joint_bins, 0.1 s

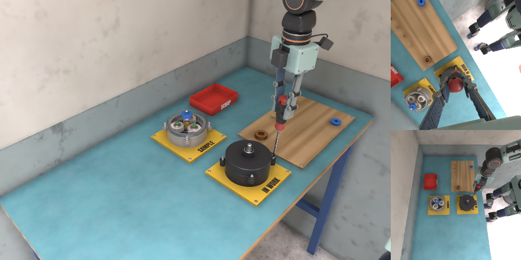R joints -34 13 -33 113 9 57 103, 442 31 1094, 0 1 -100, -96 30 0, 31. Torso joints 418. Base. Camera 83 720 1583, 56 -57 -60, -72 -70 -1

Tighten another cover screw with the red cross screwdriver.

126 128 125 128 129 128 149 0 128 128 128 128
